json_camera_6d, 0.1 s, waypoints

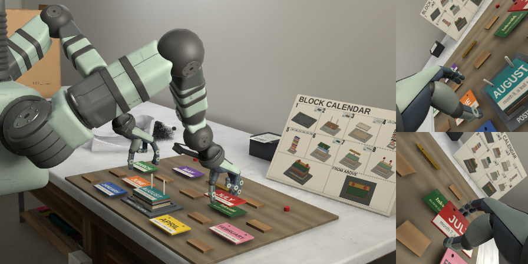R 65 163 1348, -2 97 26, 79 -14 60, 54, tips 13 5 104, 20 72 105, 6 72 105, -8 35 49. L -154 88 1486, -2 97 26, -79 14 -60, 66, tips 13 0 104, 20 -79 105, 6 -79 105, -8 -34 55. Base. Camera 566, 4 -97 -25
{"right": {"position": [0.065, 0.163, 1.348], "rotation": [-0.613, -0.218, 0.759, 0.789, -0.142, 0.597], "gripper": 0.054, "thumb": [0.013, 0.005, 0.104], "index": [0.020, 0.072, 0.105], "middle": [0.006, 0.072, 0.105], "ring": [-0.008, 0.035, 0.049]}, "left": {"position": [-0.154, 0.088, 1.486], "rotation": [0.618, 0.216, -0.756, -0.786, 0.141, -0.602], "gripper": 0.066, "thumb": [0.013, 0.000, 0.104], "index": [0.020, -0.079, 0.105], "middle": [0.006, -0.079, 0.105], "ring": [-0.008, -0.034, 0.055]}, "base": [0.000, 0.000, 0.000]}

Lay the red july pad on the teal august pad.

{"right": {"position": [-0.003, 0.136, 1.368], "rotation": [-0.621, -0.216, 0.754, 0.784, -0.134, 0.607], "gripper": 0.040, "thumb": [0.013, 0.013, 0.104], "index": [0.020, 0.067, 0.105], "middle": [0.006, 0.069, 0.105], "ring": [-0.008, 0.034, 0.050]}, "left": {"position": [-0.189, 0.088, 1.559], "rotation": [0.623, 0.210, -0.754, -0.782, 0.143, -0.607], "gripper": 0.067, "thumb": [0.013, 0.000, 0.104], "index": [0.020, -0.078, 0.105], "middle": [0.006, -0.078, 0.105], "ring": [-0.008, -0.034, 0.055]}, "base": [0.000, 0.000, 0.000]}
